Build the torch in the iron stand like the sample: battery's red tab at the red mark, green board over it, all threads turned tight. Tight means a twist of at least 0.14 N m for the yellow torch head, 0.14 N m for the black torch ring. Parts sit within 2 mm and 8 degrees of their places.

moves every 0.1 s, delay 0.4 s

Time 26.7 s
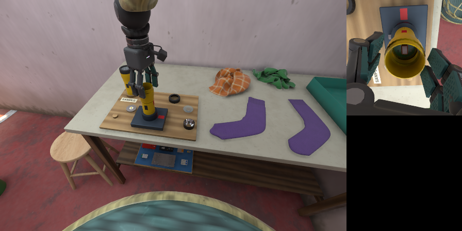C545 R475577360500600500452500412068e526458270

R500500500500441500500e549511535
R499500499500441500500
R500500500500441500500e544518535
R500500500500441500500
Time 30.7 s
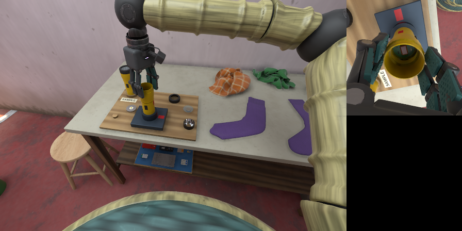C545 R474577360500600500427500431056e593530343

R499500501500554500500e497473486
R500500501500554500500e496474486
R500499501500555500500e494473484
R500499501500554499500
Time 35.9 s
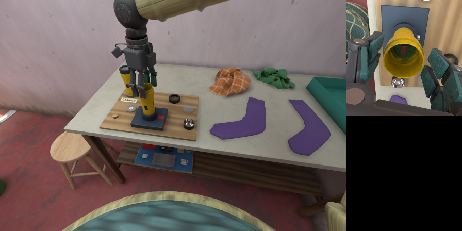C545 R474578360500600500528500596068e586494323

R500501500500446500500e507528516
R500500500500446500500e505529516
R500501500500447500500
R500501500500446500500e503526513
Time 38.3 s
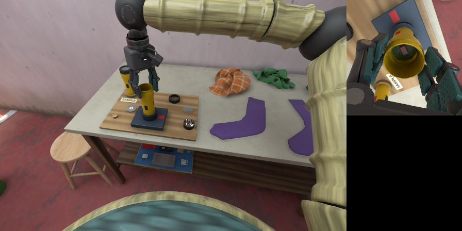C545 R474578360500600500415500448057e594528343

R500500501500554499500e495473486
R500500500500555499500e494472485
R500500500500556499500
R500500500500556499500e490470482
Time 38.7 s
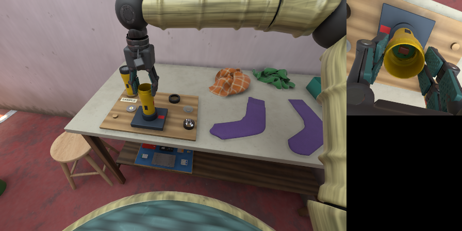C545 R474578360499600499403499524057e593518338

R500499500499555499500
R500499500499555499500e487471481
R500499500499555499500
R500499500499555499500e484470478
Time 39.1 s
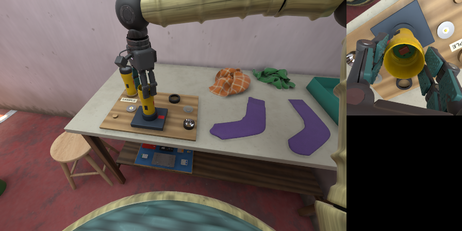C545 R474578360499600500453499588057e591506331

R500499500499555499500
R500499500499555500500e480470476
R500499500500555500500e480471475
R500499500500555500500
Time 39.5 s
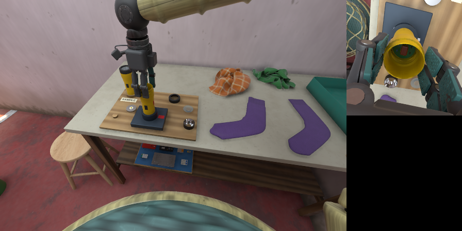C545 R474578360500600500534500594057e586493323

R500499500500555500500e474473472
R500499500500555500500
R500499500500555500500e468475469
R500499500500555499500
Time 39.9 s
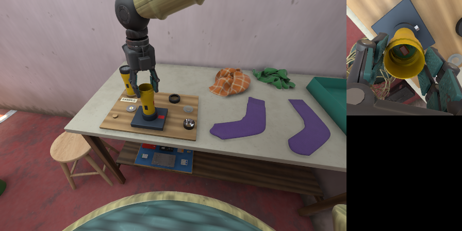C545 R475578360500600500592500538057e578481312

R500499500500555499500e463479468
R500498500500547499500
R500498500500538499500
R500498500500531499500
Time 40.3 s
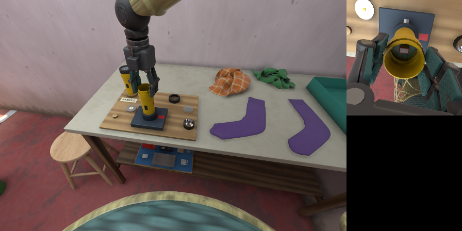C545 R475578360500600500590500457057e565469300

R500498500500526499500e480494486
R500498500499521500500
R500498500499516500500
R500498500500510499500
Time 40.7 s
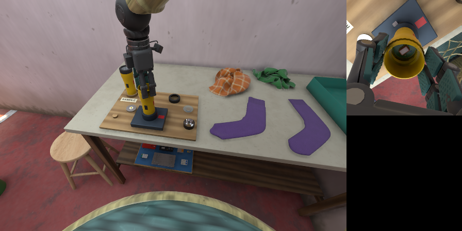C545 R475578360499600500539500408057e551462287

hold
R500499500500502500500
hold
R500499500500501500511
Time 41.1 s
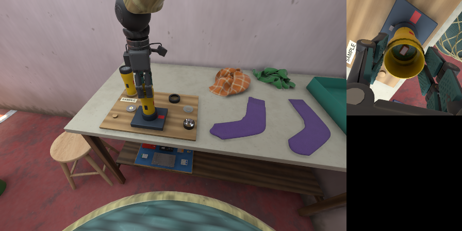C545 R475578360500600500508500400057e544460282

hold
hold
hold
hold
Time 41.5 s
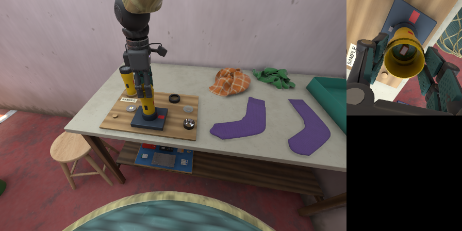C545 R475578360500600500505500400056e543459282

hold
R500486500500502500500
R498474501500503500500
R491470505500504500500
R482477511500504500492e493502504
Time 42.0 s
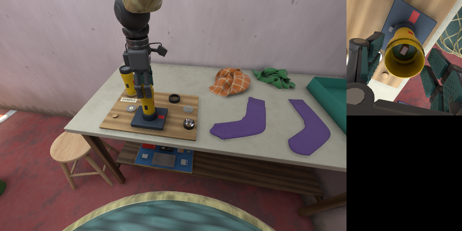C545 R475578360500600500504500400067e543459282

R468491521500505500500e491512525
R459506527500506500500e478520535
R458522528500507500500e465523533
R460534524500507500500e472527538
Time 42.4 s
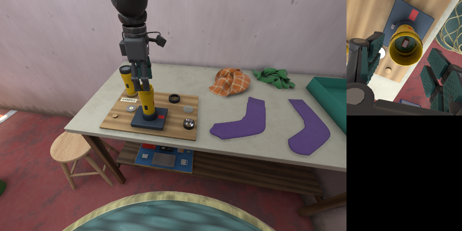C545 R473569361500600500500500400068e542458279

R472547517500507501500e485528541
R486556512500507501500e496528540
R493559505501507501500e503527538
R497555501501506501500e505525532
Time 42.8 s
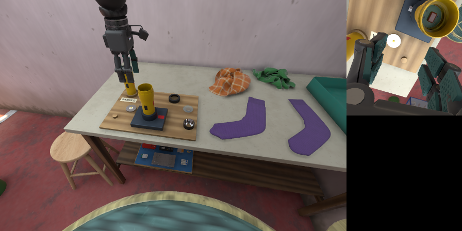C545 R458570371501600500491500400060e533465290

R500544499500505501500e501519522
R501530499500503500500e496511512
R500515499501502500500
hold
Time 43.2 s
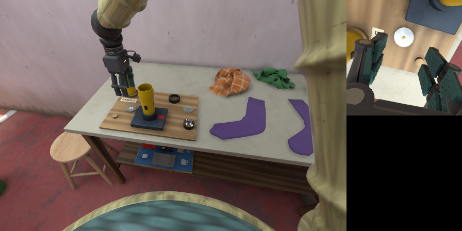C545 R449592377501600499481500402060e529478307

hold
hold
R501511500500500500497
R502521500e502511512
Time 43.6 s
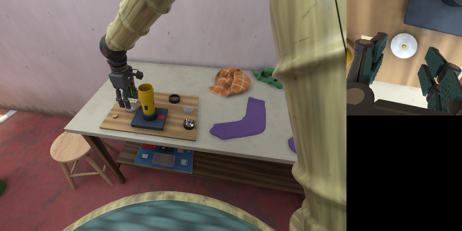C545 R449607376500600500476500403060e528483314

R502522500e503512513
R501515500e500508508
R500507499e498504503
hold
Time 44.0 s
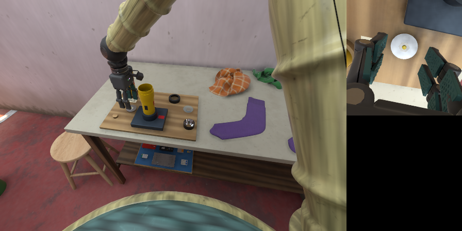C545 R449608377500600500475500403058e528484314

hold
R500500500500500500486
hold
hold
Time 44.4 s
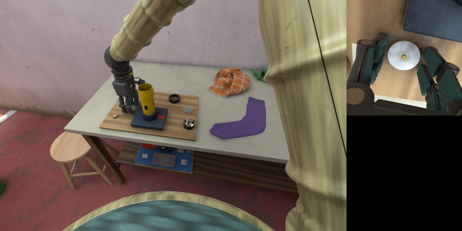C545 R450615376500600500475500403057e528487318

hold
hold
R500500500500500500495
hold
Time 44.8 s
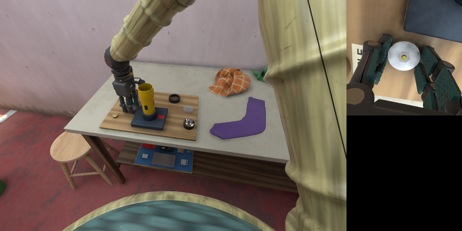C545 R450615377500600500475500403046e528487318

hold
R500484500500488500500
R500467500500476500500
R501450500500465500500e533494502
R501440500500457500500e540496505
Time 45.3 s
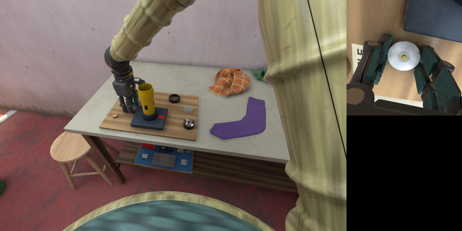C545 R450615377500600500475500403046e528487318

R502434500500453500500e540498505
R506435496500452500500e539500503
R516441489500452500500e543499500
R528448481500451499500e551498498
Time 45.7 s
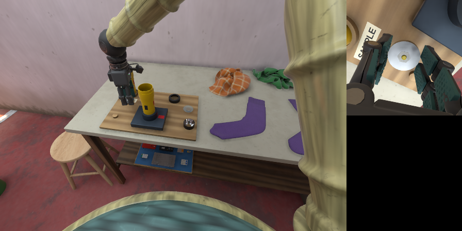C545 R450602376500600500508500400046e537485318

R541465473500452499500e560501497
R547482469499455500500e564506497
R542494473499463500500e555510498
R530501480499473499500e538510500
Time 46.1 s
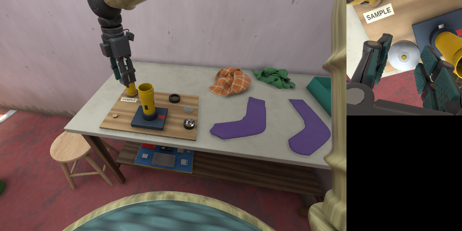C545 R455572373500600501578501438046e555484318

R514504489499486499500
R504502496499495499500
hold
hold
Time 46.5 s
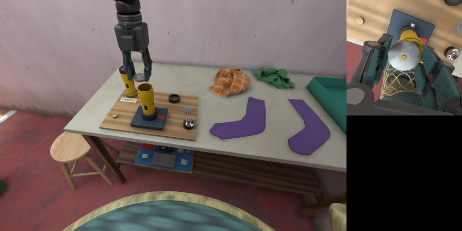C545 R472565362499600501600501493046e580485317

R499511500
R499519500
R499519501e499506506
R499512501e500505505
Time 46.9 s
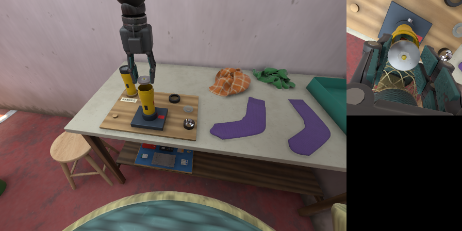C545 R475565360500600500600500502046e585487317

Re500502503
R500501499
hold
hold
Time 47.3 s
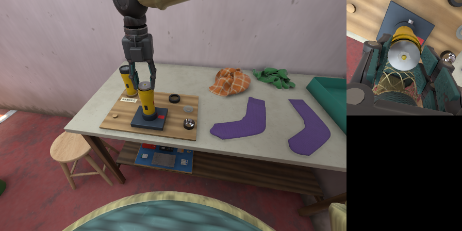C545 R475572360500600500600500502046e585489319

R500500500500500500510
hold
hold
hold
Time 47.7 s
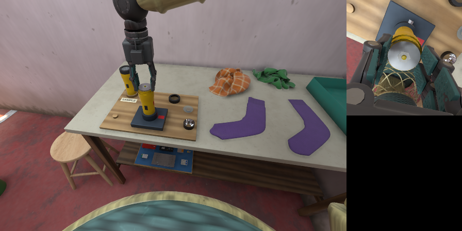C545 R475573360500600500600500502046e585489319

hold
hold
R503486499500497500500
R510474497500493500500e513497492
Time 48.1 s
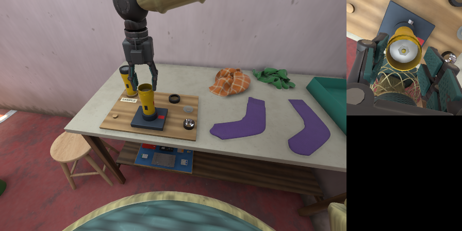C545 R475573360500600500600500502056e585489319

R527479493500491500500e529502490
R543497490500489500504e543508489
R553515489500487500500e553515489
R556528487500486500500e555521490
R554539487500485499500e553526492
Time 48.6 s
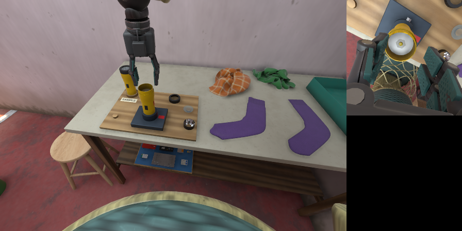C545 R478566359500600500600500509056e588488318

R549544488500485499500e547529494
R539552491499485499500e537530500
R528555494499486500500e526530506
R516548496500489499500e514524509
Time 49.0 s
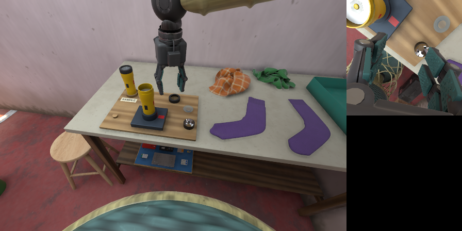C545 R501574354500600501596500528060e609494313

R506535498500492499500e504516509
R501518499e500508506
hold
R500500500
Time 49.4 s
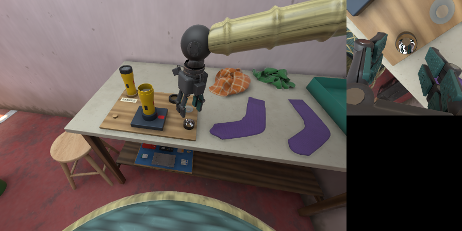C545 R516597350500600500588500548060e626508312

hold
R499500500
hold
R499506500500500500497
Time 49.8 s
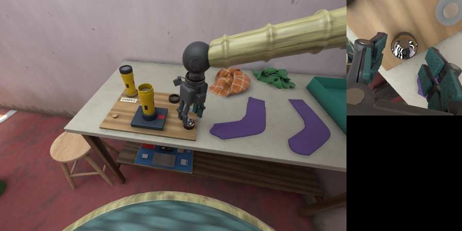C545 R517603350500600500585500553060e627512315

R499516501
R499521501
R500518501e500509507
R500511500
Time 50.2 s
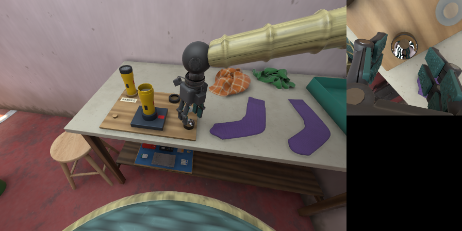C545 R517604350500600500585500553060e627512315

R500505500
hold
hold
R500500500500500500485
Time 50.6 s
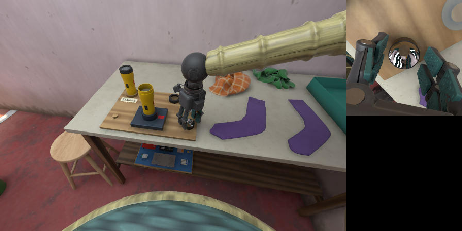C545 R517612350500600500585500553057e626515318

hold
hold
hold
hold
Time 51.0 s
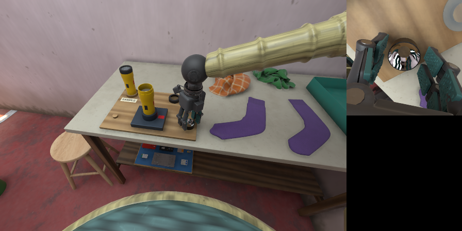C545 R517612350500600500585500553057e626516318

R500499500500500500496
hold
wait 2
R500487500
R500472500e503489490
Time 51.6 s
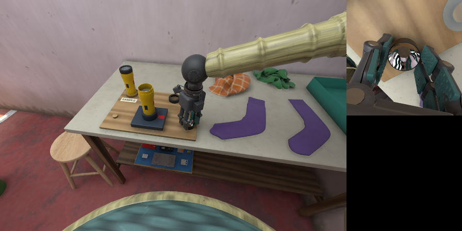C545 R517612350500600500585500553046e626516318

R499456499e505485485
R498446500500499500500e503480482
R494441501e498478484
R486441503e490478490
R473447506e477478500
